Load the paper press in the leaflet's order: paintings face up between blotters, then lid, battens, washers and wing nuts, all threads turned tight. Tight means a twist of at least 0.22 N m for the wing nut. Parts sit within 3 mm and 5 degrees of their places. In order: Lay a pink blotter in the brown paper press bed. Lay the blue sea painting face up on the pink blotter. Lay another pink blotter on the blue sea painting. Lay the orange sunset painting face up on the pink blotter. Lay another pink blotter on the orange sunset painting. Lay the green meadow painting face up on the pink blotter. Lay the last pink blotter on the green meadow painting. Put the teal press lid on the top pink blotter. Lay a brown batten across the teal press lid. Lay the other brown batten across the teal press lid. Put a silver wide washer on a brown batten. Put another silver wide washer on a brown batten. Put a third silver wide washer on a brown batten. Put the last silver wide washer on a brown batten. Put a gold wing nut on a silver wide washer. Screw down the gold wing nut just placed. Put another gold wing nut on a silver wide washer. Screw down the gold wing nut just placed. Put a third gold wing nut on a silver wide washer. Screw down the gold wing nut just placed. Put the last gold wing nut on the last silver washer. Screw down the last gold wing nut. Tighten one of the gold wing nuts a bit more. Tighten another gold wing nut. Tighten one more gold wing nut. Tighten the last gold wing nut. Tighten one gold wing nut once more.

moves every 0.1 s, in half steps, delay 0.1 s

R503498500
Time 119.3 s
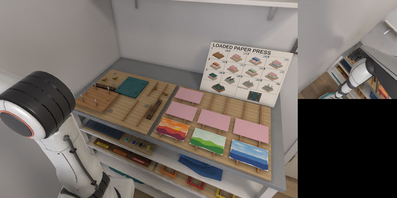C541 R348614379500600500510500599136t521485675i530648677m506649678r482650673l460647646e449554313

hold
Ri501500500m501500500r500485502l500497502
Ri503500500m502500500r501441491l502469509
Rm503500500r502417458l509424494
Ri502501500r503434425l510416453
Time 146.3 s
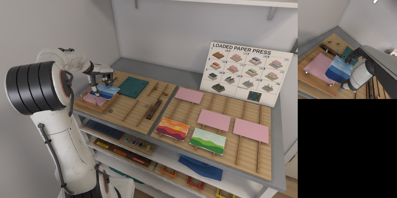C541 R425652456502600500544499590079t520516677i534614678m509618678r486560579l469560572e442555327

R428506536
R452514524
R476518513
R493512504
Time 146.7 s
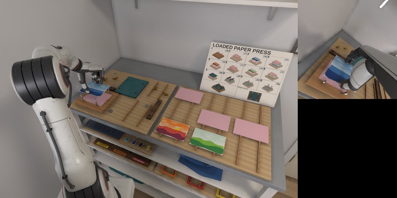C541 R411654463502600500544499590079t520516677i534614678m509618678r486560579l469560572e436558338

hold
R503498497
R503498497501500502500
hold
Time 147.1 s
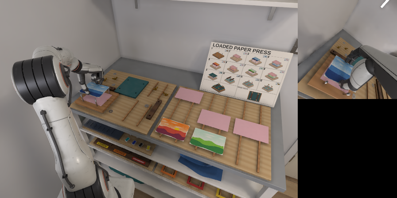C541 R411656464501600500543499590079t520516677i534614678m509618678r486560579l469560572e436558340

R503500497
R505516496501502502500
R506534495501504502500
R503548495501504502500
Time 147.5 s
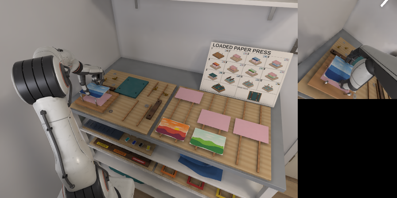C541 R411658463500600501544499590079t520516677i534614678m509618678r486560579l469560572e436558340

R500550497
R502542499
R503526497
R502510496
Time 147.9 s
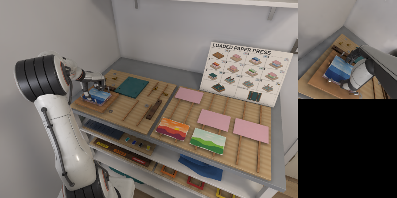C541 R411669463500600501545499589079t520516677i534614678m509618678r486560579l469560572e434559343

Rr499501500
R502498499t502517498i499492499m499492498r500499502l501499502
Rt502506500i499500500m500497500r500497509l501498504
Rt502499500i500504500m500501500r500498508l501497510
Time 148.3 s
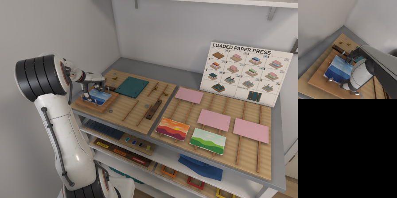C541 R411670463500600502545499589079t520516677i534614678m509618678r486559581l469559573e434559344

Rt501498500i500505500r500499505l501498506
Rt501497500r500500503l500499502
Rt500498500r500500503l500500503
Rr500500503l500500502
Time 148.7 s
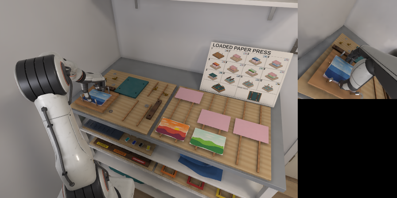C541 R411669463500600502545499589084t521514677i534619678m509619678r486558589l469556580e434560344

Rr500500503l501500503
Rr500500503
Rr500499502
Rl500500501
hold
R503498497
R505498496
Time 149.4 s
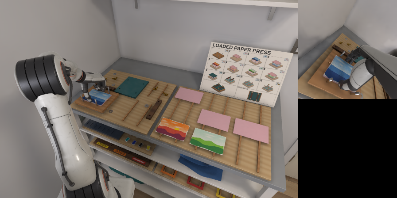C541 R411669463500600502545499589084t521514677i534619678m509619678r486557594l470556585e434560344

R505496496
hold
R503498497
hold
R502492499t500496500i500504500m500504500
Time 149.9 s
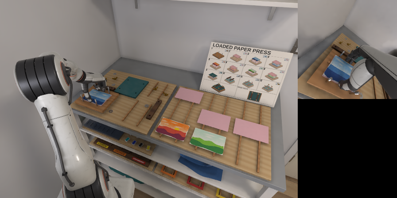C541 R412669463500600502545499589084t521514677i534619678m509619678r486557594l470556585e435559343

R502472499
R510450499
R527434503
R549434510t500499500m500501500
